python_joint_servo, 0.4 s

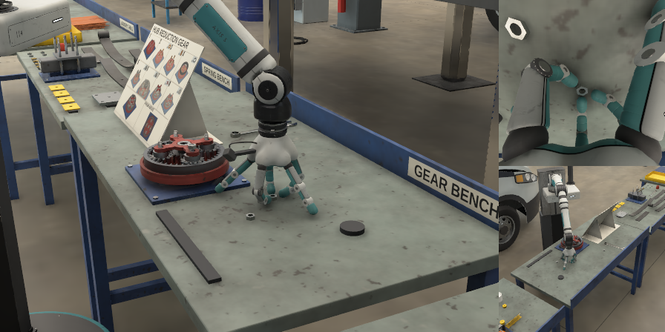R joints 6 79 58 0 43 -76, 716 -69 1, 0 0 -100, 34 94 0, 31, tips 0 -24 132, 113 -36 129, 14 19 132, -13 19 132, -113 -37 129. Torso joints 864. Base. Camera 903 -1338 584, -17 91 -37, 98 18 -2
arm.servo_j([0.107, 1.371, 1.017, 0.003, 0.754, -1.328])
arm.gripper.move(0.031)
arm.move_thumb(0.000, -0.024, 0.132)
arm.move_index(0.113, -0.036, 0.129)
arm.move_middle(0.014, 0.019, 0.132)
arm.move_ring(-0.013, 0.019, 0.132)
arm.move_little(-0.113, -0.037, 0.129)
torso.move(0.864)
base.move(0.000, 0.000, 0.000)

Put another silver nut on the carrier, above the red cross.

arm.servo_j([0.107, 1.374, 1.017, 0.003, 0.752, -1.327])
arm.gripper.move(0.020)
arm.move_thumb(0.000, -0.017, 0.133)
arm.move_index(0.112, -0.036, 0.129)
arm.move_middle(0.010, 0.014, 0.132)
arm.move_ring(-0.009, 0.013, 0.132)
arm.move_little(-0.114, -0.037, 0.128)
